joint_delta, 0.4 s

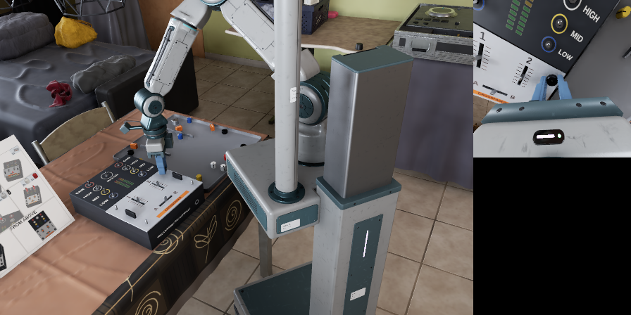R joints -28 46 39 116 -51 37 -148, 294 384 98, 0 -1 -100, 94 -34 1, 22. Torso joints 547. Base. Camera -800 527 842, 78 -28 -56, -37 -93 -6

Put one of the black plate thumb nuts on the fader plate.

R497504496499496497503479
